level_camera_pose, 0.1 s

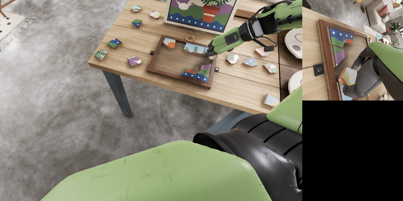R 264 490 461, -11 90 42, -94 4 -33, 26, tips 16 18 124, 15 73 125, 7 45 63, -11 43 55. Base. Head -17 64. Camera 545, 0 90 43, 100 0 0
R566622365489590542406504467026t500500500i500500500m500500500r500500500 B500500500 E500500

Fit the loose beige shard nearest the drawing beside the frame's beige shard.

R557622360492596528416508446011t500511498i501489498
